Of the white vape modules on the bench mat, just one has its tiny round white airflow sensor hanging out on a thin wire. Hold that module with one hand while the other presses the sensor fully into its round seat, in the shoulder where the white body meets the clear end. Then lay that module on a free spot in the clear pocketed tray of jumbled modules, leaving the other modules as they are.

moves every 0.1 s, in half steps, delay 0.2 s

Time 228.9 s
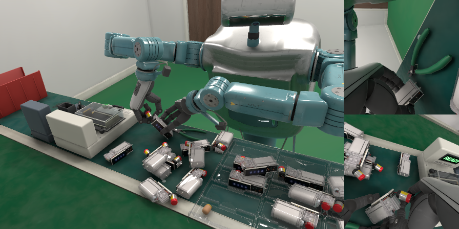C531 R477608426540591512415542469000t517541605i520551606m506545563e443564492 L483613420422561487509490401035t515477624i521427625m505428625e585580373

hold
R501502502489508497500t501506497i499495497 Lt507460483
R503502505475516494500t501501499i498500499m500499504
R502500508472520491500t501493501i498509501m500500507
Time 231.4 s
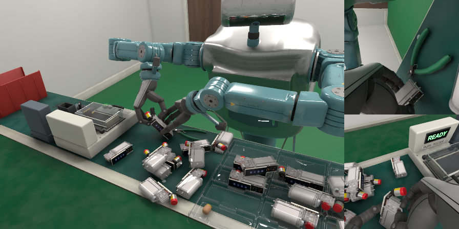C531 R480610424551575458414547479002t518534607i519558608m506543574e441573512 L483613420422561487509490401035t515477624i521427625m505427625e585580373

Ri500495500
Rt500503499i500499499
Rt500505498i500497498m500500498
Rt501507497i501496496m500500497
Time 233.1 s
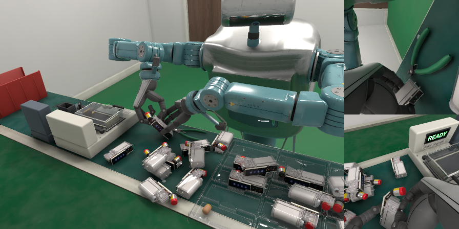C531 R480609424551575458414547479000t518534607i519555608m507543564e441573512 L483613420422561487509490401035t516477624i520427625m504428625e585580373

Rm500501499
Rt500503498i501496497
Rt500501499i500498499
Rt500499500i500501500m500499501
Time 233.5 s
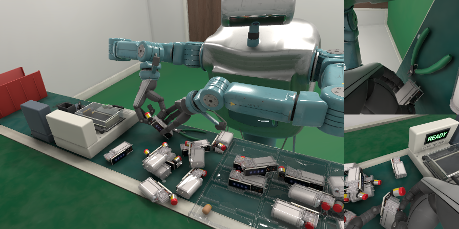C531 R479609424551575458414547479000t517534606i519554608m507544563e441573512 L483613420422561487509490401035t516477624i520427625m504428624e585580373

Rt500498501i499503501
Rt500497501i499504501
Rt500496500i499504500
Rt500496500i499507500m500500504
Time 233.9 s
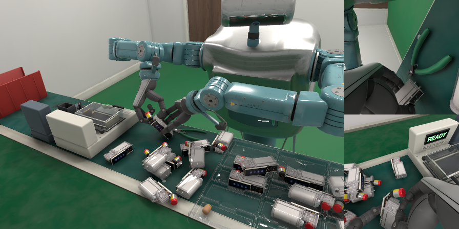C531 R479609424551575458414547479000t517534606i519554608m507544563e441573512 L483613420422561487509490401035t516477624i520427625m504428624e585580373

Rt500499500m500500506
Rm500500508
Rm499500506 Lt505459483i500527492
R499500503i500501500m499500504
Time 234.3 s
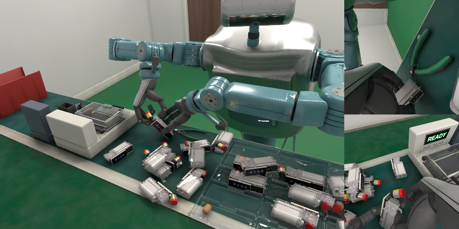C531 R479609424551575458414547479007t517530606i518561608m507543567e441573512 L483613420422561487509490401035t516477624i520427625m504428624e585580373

R492494514
R483484526t500498500i500503500m500500502
R475470536501498502500t500497500
R476458538503494505500 L501498497502500499500
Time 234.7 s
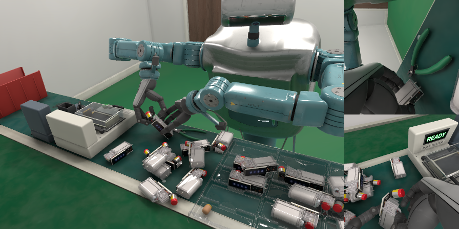C531 R479609425551575458414547479007t517531606i518563608m506543573e441573514 L483613420422561487509490401035t516477624i521427625m504428625e585580373

R483456531507484512500t500496500i499503500 L505480497505498492500
R492460521508476518500t500498500e503480501 L510462494508496486500
R495464515510472522500t499496500i499504500e502474492 L521450488508496479500e501480502
R498466513511472523500t500498500 L533450481508500474500e509464499
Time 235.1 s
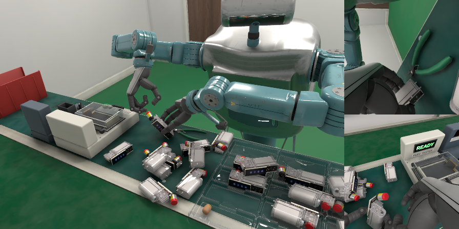C531 R474601432550578462413543475011t517528606i518566608m506543574e442573521 L484611420424563487509491401035t516477624i522427625m504428624e586580373

R499470510511472523500t500496500i500504500 L543460475508504470500e512466497
R499468510509472523500t500498500 L551466472508508470500e512474497
R499468510509472523500t500496500i500504499 L555474472504514472500
R501470509510472522500i500502499 L555482468501518474500
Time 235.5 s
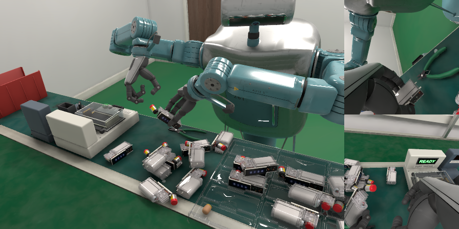C531 R473595436543587477414533462016t517524606i517569608m506543574e443568518 L490603417434575490509495401035t516477624i522427625m504428624e587573373

R501470509510472522500t499496500i499503500 L555486468499522475500
R501472509510474522500 L557490466497526476500
R501484506506484515500 L560492467497526476500e503488501
R501494502i500501500 L561494466496526477500e507486500
